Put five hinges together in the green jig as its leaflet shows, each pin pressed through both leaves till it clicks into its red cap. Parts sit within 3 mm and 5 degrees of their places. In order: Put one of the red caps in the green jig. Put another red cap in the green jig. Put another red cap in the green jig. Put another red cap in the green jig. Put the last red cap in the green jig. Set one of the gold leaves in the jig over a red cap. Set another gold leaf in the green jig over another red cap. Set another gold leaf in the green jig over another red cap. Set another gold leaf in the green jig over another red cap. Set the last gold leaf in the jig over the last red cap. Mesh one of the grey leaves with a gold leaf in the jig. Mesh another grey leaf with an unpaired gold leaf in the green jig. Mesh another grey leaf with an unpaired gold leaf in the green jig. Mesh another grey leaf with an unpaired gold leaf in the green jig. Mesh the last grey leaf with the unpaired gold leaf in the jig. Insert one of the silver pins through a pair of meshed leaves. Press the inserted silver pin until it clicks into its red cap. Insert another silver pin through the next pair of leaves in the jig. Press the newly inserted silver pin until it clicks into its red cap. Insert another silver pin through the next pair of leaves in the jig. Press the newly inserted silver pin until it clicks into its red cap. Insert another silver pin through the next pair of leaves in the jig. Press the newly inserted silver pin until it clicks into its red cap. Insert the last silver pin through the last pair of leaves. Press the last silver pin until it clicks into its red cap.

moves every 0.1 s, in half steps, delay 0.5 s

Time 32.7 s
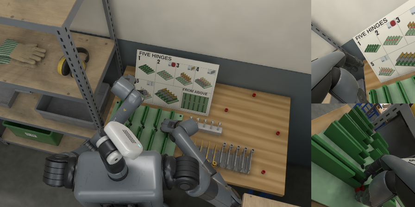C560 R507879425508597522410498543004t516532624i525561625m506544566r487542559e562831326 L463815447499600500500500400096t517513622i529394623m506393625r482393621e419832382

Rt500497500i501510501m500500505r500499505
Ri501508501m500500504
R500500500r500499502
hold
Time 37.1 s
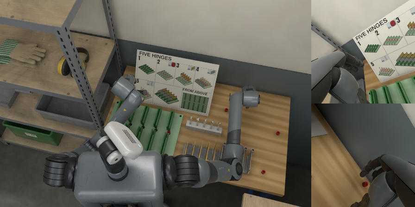C560 R612869464523597500510497599041t517507624i527585625m506544575r487540567e567825356 L463815447499600500500500400096t517513622i529394623m506393625r482393621e419832382

R503498503501502498500
hold
hold
R497510507
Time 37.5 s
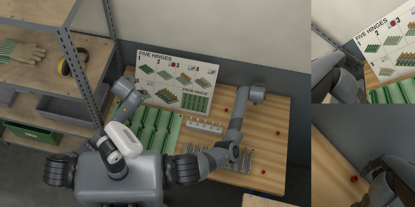C560 R625875472522597497526497597041t517507624i527585625m506544575r487540567e565819373 L463815447499600500500500400096t517513622i529394623m506393625r482393621e419832382

R497518514501498498500
R498522516
R497526514
R497526507
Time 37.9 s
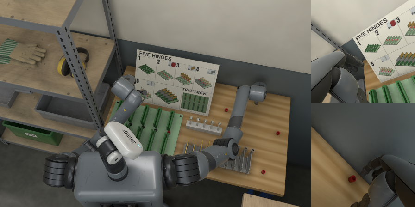C560 R626875472523597497527497596041t517507624i527585625m506544575r487540567e564818375 L463815447499600500500500400096t517513622i529394623m506393625r482393621e419832382

R499522502
R500512500
hold
hold
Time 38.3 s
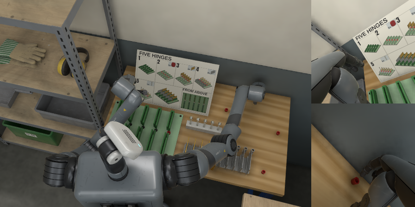C560 R626878475524597497526496596041t517507624i527585625m506544575r487540567e562816379 L463815447499600500500500400096t517513622i529394623m506393625r482393621e419832382

Rt500503500i500498500
Rt500508500i499492500
Rt500512500i499488500
Rt500510500i499488500
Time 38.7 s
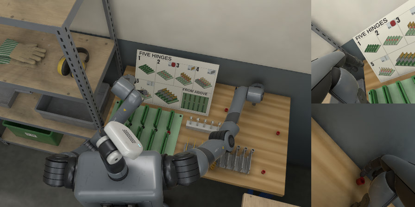C560 R625883476524597497526496596041t517507624i527585625m506544575r487540567e560815383 L463815447499600500500500400096t517513622i529394623m506393625r482393621e419832382

Rt500508500i499495500
Rt500498500
Rt500501500i499494499m500500499r500500499
Ri500497500m500500501r500500501
Rt500505500r500500501
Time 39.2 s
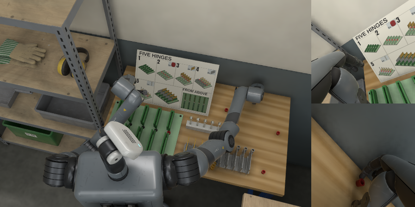C560 R625883476524597497526496596028t517516624i526576625m506544575r487540567e560815383 L463815447499600500500500400096t517513622i529394623m506393625r482393621e419832382

Rt500505499i500497499m500499500r500499500
Rt500502500i500501500m500500499r500500499
Rt500501500i500501500m500500499
hold
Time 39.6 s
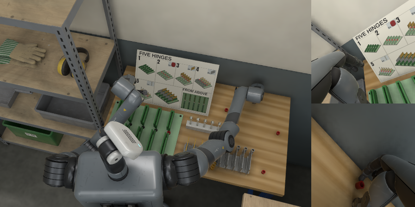C560 R625883476524597497526496596022t517518624i526570625m506544574r487540566e560815383 L463815447499600500500500400096t517513622i529394623m506393625r482393621e419832382

Rm500500501r500500501
hold
Rt500503500i500498500
Rt500505500i500495500
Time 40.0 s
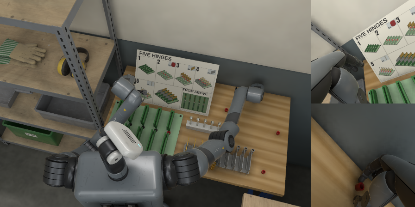C560 R625883476524597497526496596017t517523623i525568625m506543574r487540566e560815383 L463815447499600500500500400096t517513622i529394623m506393625r482393621e419832382

Rt500505500
Rt500505500i500495500
Rt500504500i500495500
Rt500504500i500495500
Rt500504500i500495500
Rt500504500i500495500
Rt500501499i500498499
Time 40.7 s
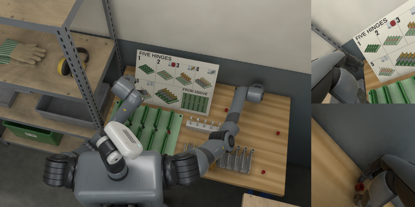C560 R625883476524597497526496596012t517527624i525566625m506544575r487540567e560815383 L463815447499600500500500400096t517513622i529394623m506393625r482393621e419832382

Rt501504498i500496498m500500498r500500498
Rm500500497r500500497
Rt501506499i500495499
Rm500500497r500500497
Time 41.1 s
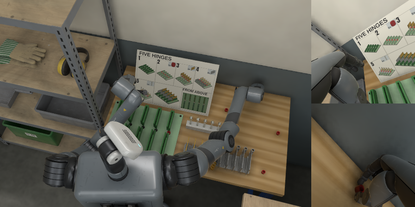C560 R625883476524597497526496596005t517531624i525561625m506544575r487540567e560815383 L463815447499600500500500400096t517513622i529394623m506393625r482393621e419832382

Rt500503500m500500497r500500497
Ri500497499m500500497
Ri500498499
Rt500501500i500499500m500500501r500500501
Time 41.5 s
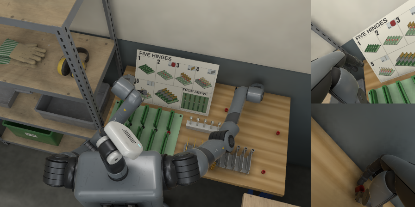C560 R625883476524597497526496596003t517532623i525559624m506544574r487540566e560815383 L463815447499600500500500400096t517513622i529394623m506393625r482393621e419832382

Rt501500500i500501500m500500502
Rt500499500i500501500
Rt500498500i500502500
Rt500497500i500503500
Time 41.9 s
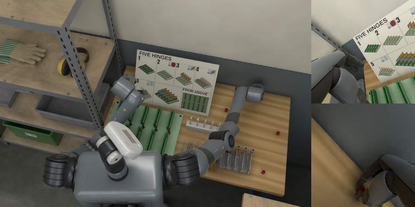C560 R625883476524597497526496596002t517533623i525558625m506544570r487540562e560815383 L463815447499600500500500400096t517513622i529394623m506393625r482393621e419832382

Rt500494500i500507500m500500501r500500501
Rt500493500i501509500m500500502r500500502
Rt500494500m500500503r500500503
hold
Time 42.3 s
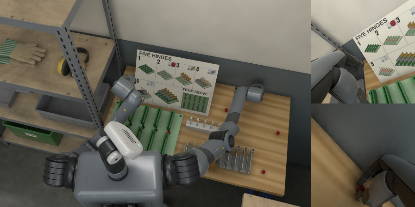C560 R625883476524597497526496596003t517532623i525560625m506544571r487540563e560815383 L463815447499600500500500400096t517513622i529394623m506393625r482393621e419832382

Rr500500502
hold
hold
hold
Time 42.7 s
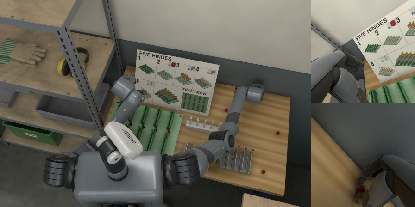C560 R625883476524597497526496596011t517527623i525566625m506544572r487540564e560815383 L463815447499600500500500400096t517513622i529394623m506393625r482393621e419832382

R503498497
R508496497t501503500i500498500
Rt500505500i499495500
hold
Rt500504500i500495500
Rt500504500i499495500
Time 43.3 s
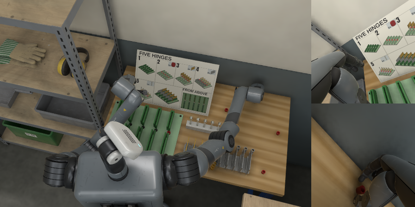C560 R625883476524597497526496596017t516524623i526570625m506544574r487540567e560815383 L463815447499600500500500400096t517513622i529394623m506393625r482393621e419832382

Ri499495500
Rt500504500i500495500
Rt500504500i500495500
Rt500499500i500498500
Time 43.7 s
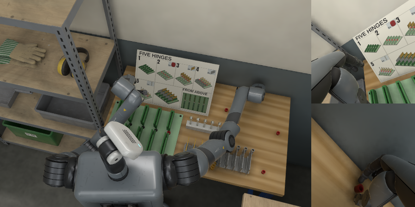C560 R627882475524597497526496596011t517527623i525566625m506544574r487540567e561814383 L463815447499600500500500400096t517513622i529394623m506393625r482393621e419832382

Rt501503499i500496498m500500499r500500499
R501500498m500500497r500500497
Rt501506499i500496499
Rm500500497r500500497
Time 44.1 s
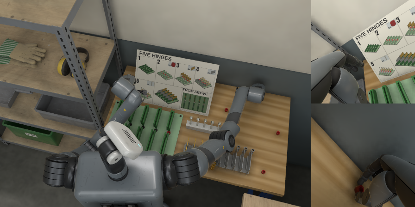C560 R626882475524597497526496596005t517531624i525561625m506544574r487540567e561815383 L463815447499600500500500400096t517513622i529394623m506393625r482393621e419832382

Rm500500497r500501498
Ri500495498r500501498
Rt501503499i500496499m500500499
Rt500501500i500499500m500500501r500499500
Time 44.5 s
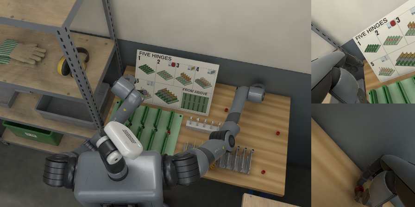C560 R626882475524597497526496596004t517531623i525559624m506544573r487540566e561815383 L463815447499600500500500400096t517513622i529394623m506393625r482393621e419832382

Rt500499500i500501500r500499501
Rt500499500i500502500
Rt500498500i500502500m500500501
Rt500497500i500503500
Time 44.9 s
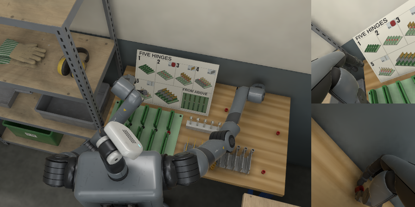C560 R627882475524597498526496596003t517532624i525559625m506544570r487541562e561815382 L463815447499600500500500400096t517513622i529394623m506393625r482393621e419832382

Rt500494500i500506500m500500501r500500501
Rt501493500i501508500m500500502r500500502
Rm500500503r500500503
Rt500497500m500500503
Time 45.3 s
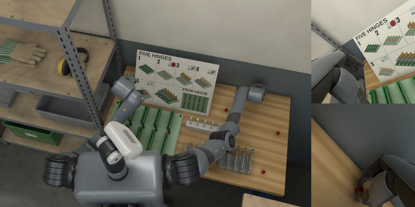C560 R627882475524597497526496596005t516531624i525560625m506544570r487540563e561815382 L463815447499600500500500400096t517513622i529394623m506393625r482393621e419832382

Rt500499500r500500502
hold
hold
hold
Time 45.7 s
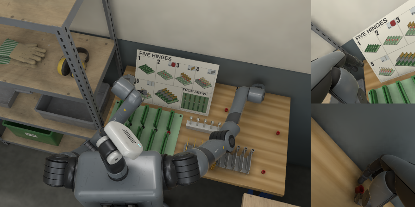C560 R627882475524597497526496596012t516526624i525566625m506544572r487540564e561815382 L463815447499600500500500400096t517513622i529394623m506393625r482393621e419832382

hold
hold
R501504498
R501506498
R503506499502500501500
R503508497
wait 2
